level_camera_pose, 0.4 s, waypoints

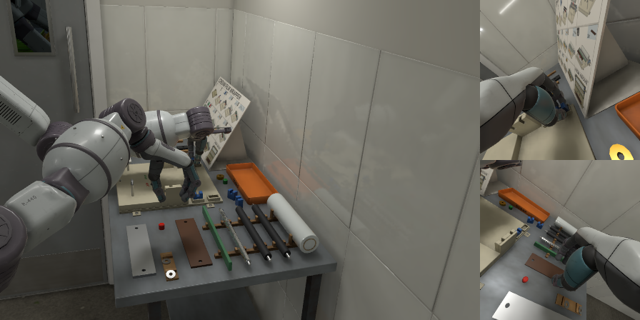R -151 540 1019, 1 100 0, 95 -1 30, 38, tips 21 29 154, 34 87 155, 9 88 154. L -134 633 1493, -6 98 19, 29 20 -94, 10, tips 21 -43 153, 33 -74 154, 9 -74 154. Base. Camera 1476, 2 39 92, 100 -5 0
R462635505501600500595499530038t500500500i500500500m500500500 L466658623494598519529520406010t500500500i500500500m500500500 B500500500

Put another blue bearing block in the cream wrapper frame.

R477638522508600502595491531023t500507500i500492500m500493500 L466659623494598520529521407013t500501500i500498500m500498500
